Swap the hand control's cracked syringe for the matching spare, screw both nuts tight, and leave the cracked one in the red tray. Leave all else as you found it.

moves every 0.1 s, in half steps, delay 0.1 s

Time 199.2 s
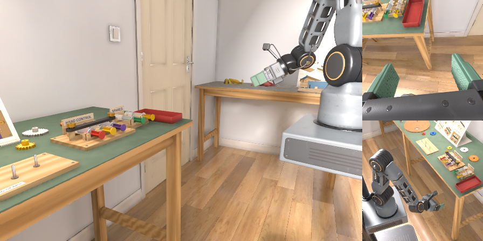C514 R565520500416550520525504597094e612424443

hold
B500500502
B501500506
B502500512
B503500519
B504500525
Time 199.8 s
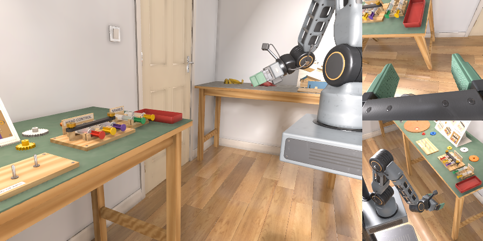C514 R564520499415550519524504597094e611424443

B505500531
R498500499 B506500536
B507500541
B508500547
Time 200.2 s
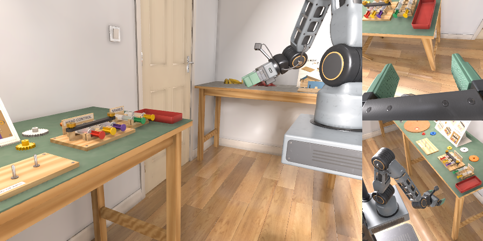C514 R555520494414550511515504599094e607424443

B509500553
B510500557
B511501561
B511501565
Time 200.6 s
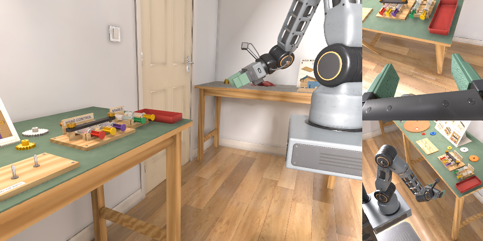C514 R541520485413550498500504600094e600424441

B512501569
R501500498 B512501573
B513501576
B513501579
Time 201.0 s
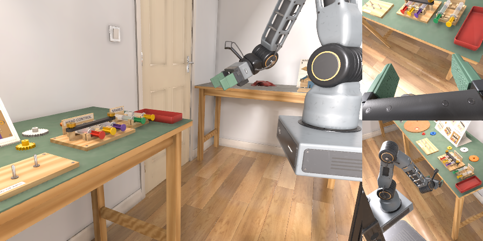C514 R524520469416550481480504598094e591424438

B514501581
B515501584
B515501586
B514501586
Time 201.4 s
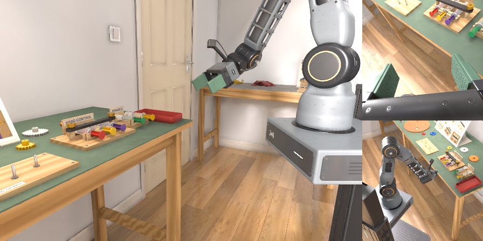C514 R510520446423550461457504590094e582424433

B514501587
B515501588
B515501587
B515501587
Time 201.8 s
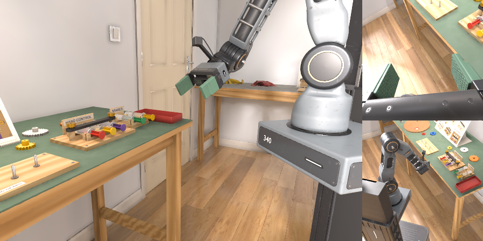C514 R500520419435550443435504576094e574424424

B515502587
B515502586
B514502584
B513501578
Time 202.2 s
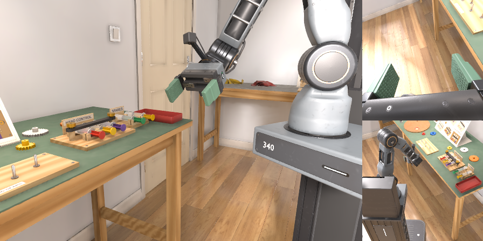C514 R498520390452550428418504557094e568424414

B513501577
B513501575
B512501572
B512501568
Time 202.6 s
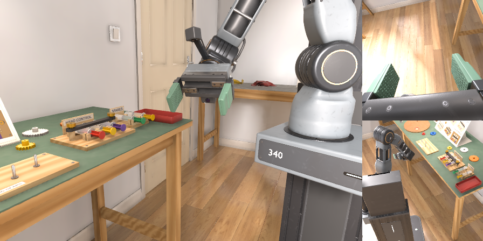C514 R503520364470550419407504537094e565424404

B511501564
B510501559
B509501553
B508501548
